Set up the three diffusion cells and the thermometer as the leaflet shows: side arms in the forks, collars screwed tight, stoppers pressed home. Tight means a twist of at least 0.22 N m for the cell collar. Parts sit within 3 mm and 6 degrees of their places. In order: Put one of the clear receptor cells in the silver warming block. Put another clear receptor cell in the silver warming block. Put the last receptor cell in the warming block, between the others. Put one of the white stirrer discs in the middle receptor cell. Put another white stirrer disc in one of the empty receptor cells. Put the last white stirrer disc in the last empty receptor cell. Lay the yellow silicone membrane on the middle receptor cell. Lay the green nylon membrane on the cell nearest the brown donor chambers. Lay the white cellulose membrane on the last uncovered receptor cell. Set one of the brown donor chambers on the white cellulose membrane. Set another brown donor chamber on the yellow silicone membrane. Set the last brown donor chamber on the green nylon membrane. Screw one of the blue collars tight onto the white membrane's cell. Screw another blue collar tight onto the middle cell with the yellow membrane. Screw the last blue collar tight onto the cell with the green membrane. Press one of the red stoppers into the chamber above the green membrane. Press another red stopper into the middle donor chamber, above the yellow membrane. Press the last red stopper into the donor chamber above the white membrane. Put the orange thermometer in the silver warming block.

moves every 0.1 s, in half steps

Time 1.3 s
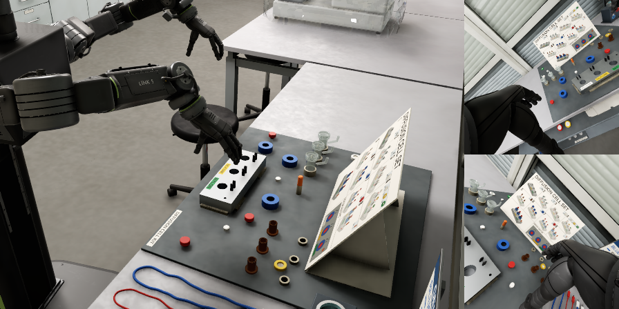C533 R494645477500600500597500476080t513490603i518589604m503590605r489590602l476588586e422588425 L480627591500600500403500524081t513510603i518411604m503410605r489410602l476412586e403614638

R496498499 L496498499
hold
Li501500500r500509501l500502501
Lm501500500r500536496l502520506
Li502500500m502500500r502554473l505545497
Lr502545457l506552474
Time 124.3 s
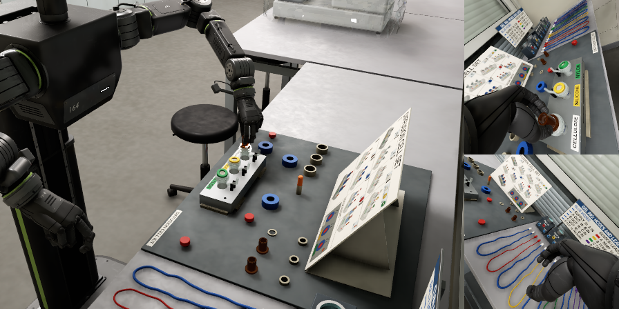C533 R431644400500600500599500484042t513512605i520566605m505567605r492533555l482533550e334612406 L514672541500600501465499594019t511478604i520447606m505446606r491464547l482464542e472601622

Lt501513500i500486500m500486500r500502505l501502504
Lt501511500i500487500m500487500r500501504l501503504
Lt501506500r500502506l501501505
Ll500500503
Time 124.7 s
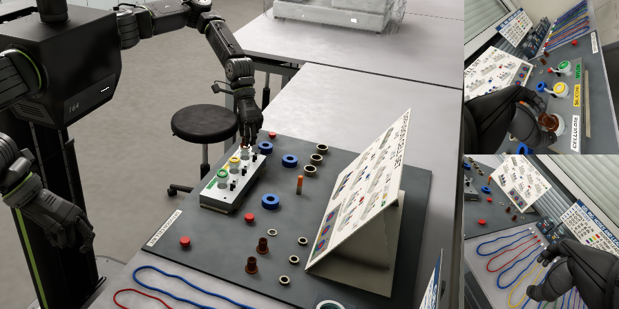C533 R431644400500600500599500484042t513512605i520566605m505567605r492533555l482533550e334612406 L514672541500600501465499594045t512489604i520432606m505432606r491465551l482467547e472601622

Lr500501504l500500503
hold
hold
L499486497
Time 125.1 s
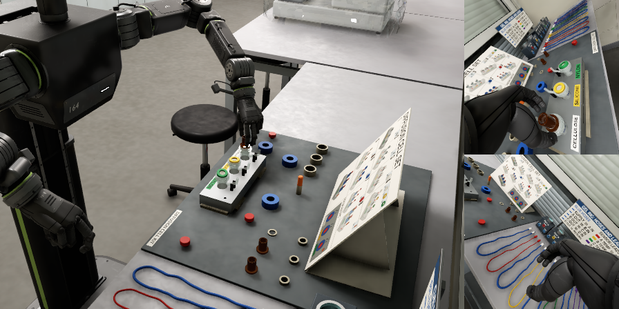C533 R431644400500600500599500484042t513512605i520566605m505567605r492533555l482533550e334612406 L514672541500600501465499594046t513490604i520432606m505431606r491466555l482467549e472601622

L499462491
L501440468
L506432430
L511442393
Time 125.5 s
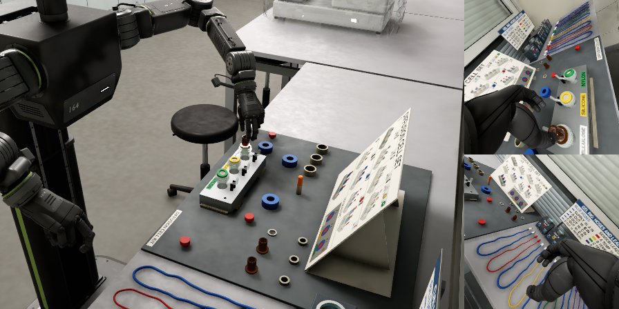C533 R430644400500600500599500484042t513512605i520566605m505567605r492533555l482533550e334612406 L514664535500600501465499594046t513490604i520432606m505431606r491466555l482467550e473599621

L514462367
L515482352e598478386
L512500347e594484374
L512512347e586492367
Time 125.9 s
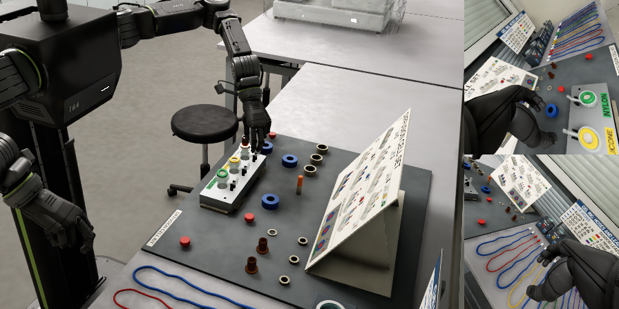C533 R431644399500600500599500484042t513512605i520566605m505567605r492533555l482533550e334612406 L517661513499600501465499594046t513490604i520432606m505431606r491466555l482467550e487596606

Re500504500 L510520347e574502359
L512526347e563508353
L512532347
L514536348
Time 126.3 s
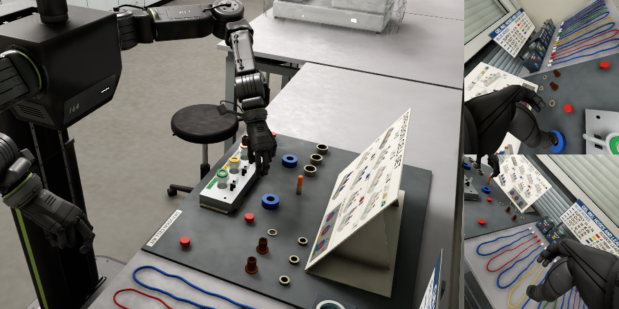C533 R431644399500600500599500484042t513512605i520566605m505567605r492533555l482533550e334613406 L519665490499600501465498594046t513490604i520432606m505431606r491466555l482467550e498597584

L514538348497500497500
L513542350
L513546352e502540346
L511548362
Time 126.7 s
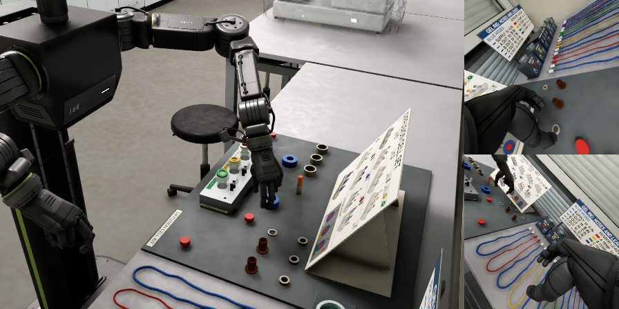C533 R431644399500600500599500484042t513512605i520566605m505567605r492533555l482533550e334613406 L521671467499600501465499594046t513490604i520432606m505431606r491466555l482467550e501602561

L510550378
L508546407
L506538443
L503526473
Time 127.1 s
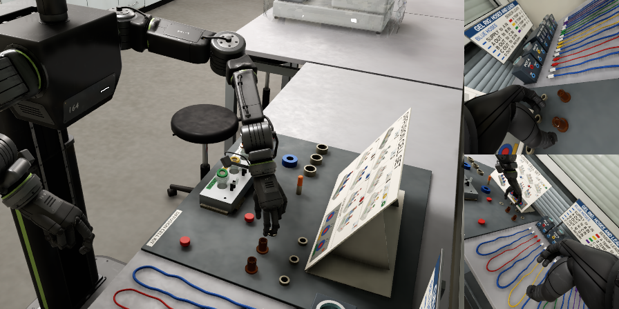C533 R431644399500600500599500484042t513512605i520566605m505567605r492533555l482533550e334612407 L522678453500600501465499594046t513490604i520432606m505431606r491466555l482467550e498608544

L501516492
hold
hold
hold
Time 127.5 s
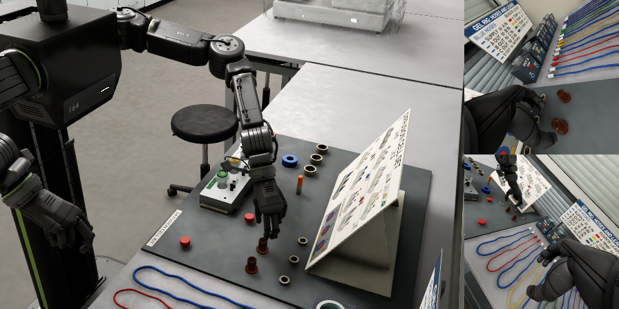C533 R431644399500600500599500484042t513512605i520566605m505567605r492533555l482533550e334612407 L522680452500600500465500594046t513490604i520432606m505431606r491466555l482467550e498610542

hold
hold
L499514504t500495500i500505500m501505500
L501528503
L499544502t500495500i500505500m500505500
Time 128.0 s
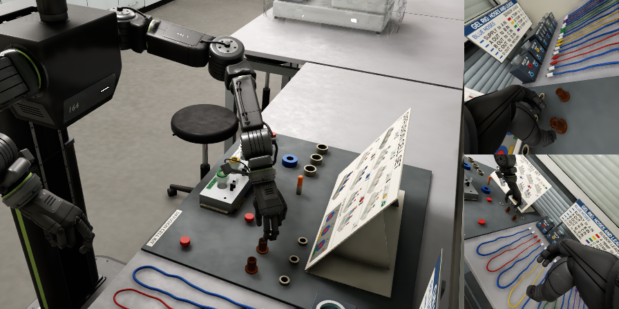C533 R430644399500600500599500484042t513512605i520566605m505567605r492533555l482533550e334612407 L522682452500600500465500594038t513486605i520436606m506436606r491466555l482467550e497611542

L499548502t500496500i500505500m500505500
L499546502t500496500m500504500
L499538504t500498500m500502500
L499526502t500493499i500504499m500504499r500500499
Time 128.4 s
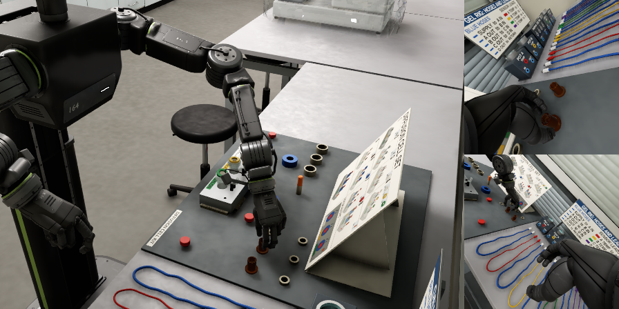C533 R431644399500600500599500484042t513512605i520566605m505567605r492533555l482533550e334612407 L523689452500600500465500594030t513482605i520440606m505440605r491466555l482467550e496615540

Lt500499500i500502500m500501500r501500500
Lt500499500i500500499
Li500499500r500500501
Li500499500
hold
Lt500498500i500502500m500503500
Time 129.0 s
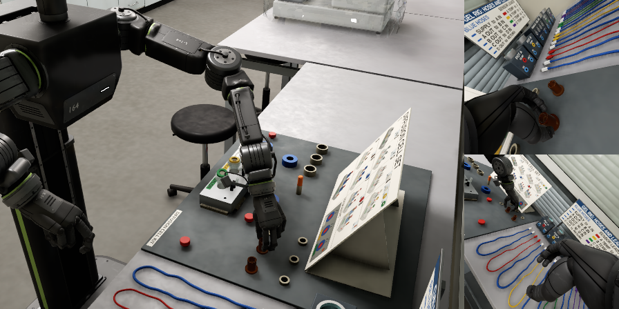C533 R431644399500600500599500484042t513512605i520566605m505567605r492533555l482533550e334612407 L523690452500600500465500594028t513481604i520441605m505441605r492466556l482467550e496617540

Lt500495500i500505500m500505500
Lm500506500
L499498504t500496500i500504500m500506500
Lt500496500i500505500m500506500
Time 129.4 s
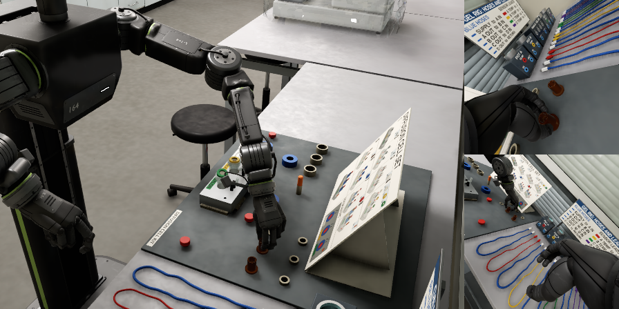C533 R431644399500600500599500484042t513512605i520566605m505567605r492533555l482533550e334612407 L523690452500600500465500594018t513476604i520445605m505446606r492466556l482467550e496617540

Lt500498500i500505500m500501500
Lt500501500i500505500
Lt500495498i500501499m500504498
Lt501489497i499503499m500507498r500500498l500500499
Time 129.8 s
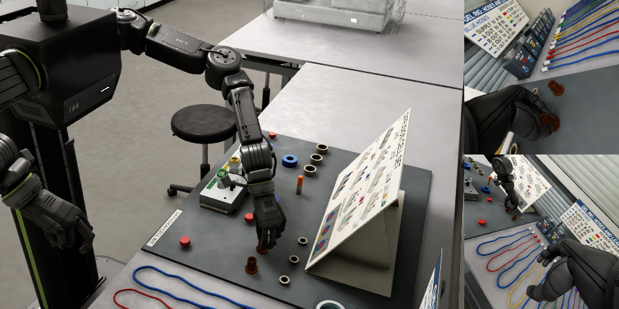C533 R431644399500600500599500484042t513512605i520566605m505567605r492533555l482533550e334612407 L523690452500600500465500594017t513477605i520448606m505448606r492466556l482467550e496617540

L499498504499500502500i499502499m500505498l501500498
L498494506t501489497i499504499m499505498r500500497
L494478517i499505498m499506497l501500498
L489460536t501489497r500500498l500500498e519462543
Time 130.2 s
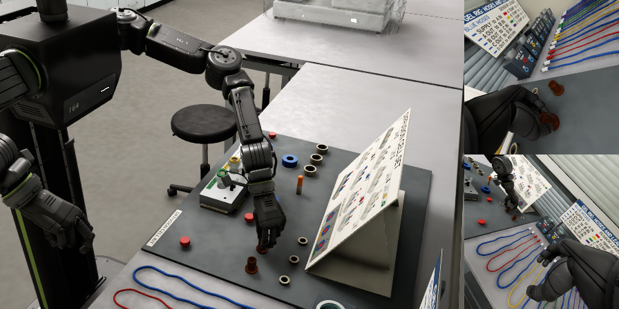C533 R431644399500600500599500484042t513512605i520566605m505567605r492533555l482533550e334612407 L523690452500600500465500594014t513475604i520448605m505449605r492466553l483467548e496616541

L482444568r500500498
L476434598t500488497r500500498l500500498
L469432621t500487496i499506498m500507497r500500498
L465432632t501485495i499507498r500500498l500499498
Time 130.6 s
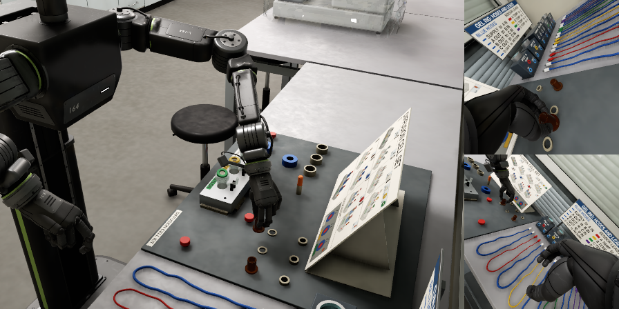C533 R431644399501600500599500484042t513512605i520566605m505567605r492533555l482533550e334613406 L520681464500600500465501594014t513475604i520448605m505449605r492467551l482467545e500608554

L464436636r500500498e501450640
L463438638r500499498e489450643
L463442640
L463446640
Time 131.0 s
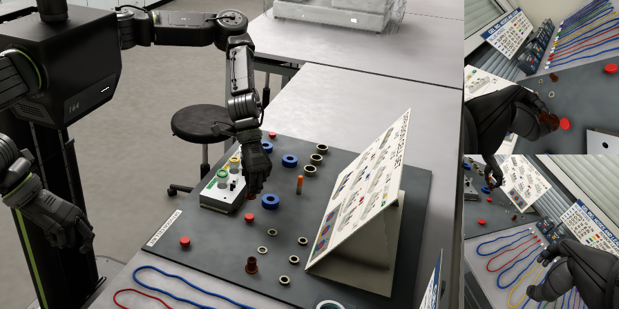C533 R431644399500600500599500484042t513512605i520566605m505567605r492533555l482533550e334613407 L515672484501600499465501594014t513474604i520448605m505449605r492466549l482466544e500601576

L462450641t500486496m500508497r500499499l500499499
L461454643
L461464645501500503500
L462476641
